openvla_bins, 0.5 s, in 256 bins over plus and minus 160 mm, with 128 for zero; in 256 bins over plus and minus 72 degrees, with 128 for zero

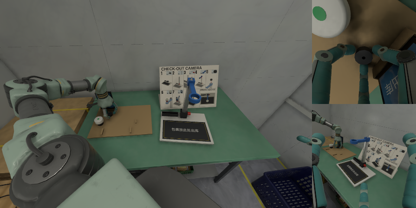R 467 62 306, -70 -53 47, 64 -19 74, 142, tips 0 -82 147, 71 41 147, -71 41 147. L -314 67 787, 0 75 66, -87 -32 37, 37, tips 0 26 146, 23 -13 146, -23 -13 146. Base. Head 41 41. Camera 596, 0 -75 -66

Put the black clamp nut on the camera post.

128 128 128 128 128 128 255 128 128 128 128 128 128 128 128 128 128 128 128 128 128 128 25 128 118 124 116 135 123 140 136 123 128 128 128 128 128
